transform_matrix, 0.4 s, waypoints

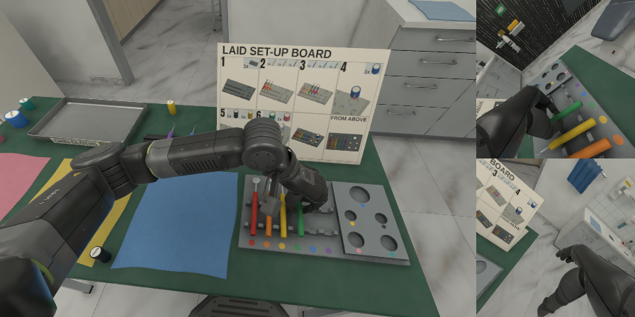R 409 -456 265, 0 0 -100, 100 0 0, 96, tips 15 -12 123, 21 106 124, 4 106 125, -13 107 122, -28 104 102. L 330 -113 45, 0 1 -100, 0 100 1, 0, tips 15 -35 124, 16 -57 126, 7 -45 63, -10 -42 56, -22 -41 51. Base. Head 6 49. Camera 93 5 516, 62 7 -78, 10 -100 -1
right matrix: 0.001 1.000 0.002 0.409 1.000 -0.001 0.002 -0.456 0.002 0.002 -1.000 0.265; gripper: 0.096; thumb: 0.015 -0.012 0.123; index: 0.021 0.106 0.124; middle: 0.004 0.106 0.125; ring: -0.013 0.107 0.122; little: -0.028 0.104 0.102
left matrix: -1.000 0.005 -0.001 0.330 0.004 1.000 0.005 -0.113 0.001 0.005 -1.000 0.045; gripper: 0.000; thumb: 0.015 -0.035 0.124; index: 0.016 -0.057 0.126; middle: 0.007 -0.045 0.063; ring: -0.010 -0.042 0.056; little: -0.022 -0.041 0.051
base: 0.000 0.000 0.000
head: 0.098 0.850

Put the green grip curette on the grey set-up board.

right matrix: 0.001 1.000 0.002 0.409 1.000 -0.001 0.003 -0.456 0.003 0.002 -1.000 0.265
left matrix: -1.000 0.005 0.000 0.329 0.005 1.000 0.004 -0.112 0.000 0.004 -1.000 0.042; gripper: 0.001; thumb: 0.016 -0.047 0.120; index: 0.018 -0.045 0.122; little: -0.021 -0.041 0.050
head: 0.101 0.849
